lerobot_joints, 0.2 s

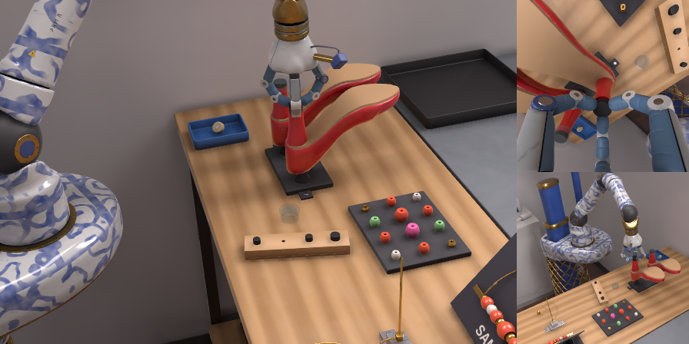R joints -17 37 -51 86 32 71 147, 546 -133 170, 3 4 -100, -99 10 -2, 20, tips 0 -19 131, 15 9 131, -16 9 131. Torso joints 479. Camera -219 -1166 857, 46 71 -54, 81 -58 -7
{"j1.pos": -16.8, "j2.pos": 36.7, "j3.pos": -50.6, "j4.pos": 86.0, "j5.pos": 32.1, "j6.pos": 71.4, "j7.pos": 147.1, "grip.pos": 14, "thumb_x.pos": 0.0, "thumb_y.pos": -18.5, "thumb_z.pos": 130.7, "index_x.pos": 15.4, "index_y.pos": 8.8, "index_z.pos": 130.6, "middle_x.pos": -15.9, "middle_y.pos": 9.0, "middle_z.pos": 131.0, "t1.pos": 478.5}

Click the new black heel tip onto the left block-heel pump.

{"j1.pos": -16.8, "j2.pos": 36.9, "j3.pos": -50.5, "j4.pos": 86.3, "j5.pos": 32.3, "j6.pos": 70.9, "j7.pos": 147.0, "grip.pos": 4, "thumb_x.pos": 0.0, "thumb_y.pos": 4.5, "thumb_z.pos": 111.6, "index_x.pos": -13.6, "index_y.pos": -8.1, "index_z.pos": 98.6, "middle_x.pos": 13.1, "middle_y.pos": -9.0, "middle_z.pos": 97.0, "t1.pos": 478.1}
